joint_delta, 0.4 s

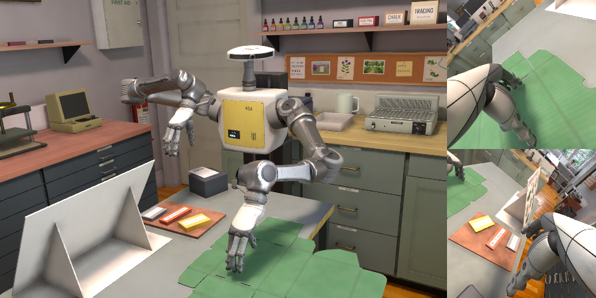R joints 99 43 -62 104 -109 96 -100, 562 2 223, 0 0 -100, 100 0 0, 104, tips 9 -10 133, 25 112 135, 7 113 135, -11 113 131. L joints 55 50 -39 77 50 -69 33, 811 387 30, -1 0 -100, -100 -4 1, 104, tips 9 10 133, 25 -112 135, 6 -113 135, -11 -113 131. Torso joints 598. Base. Camera 1627 886 637, -80 -53 -30, -54 84 -5

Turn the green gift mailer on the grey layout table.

R500499499498500499499500 L492489496485492517497500
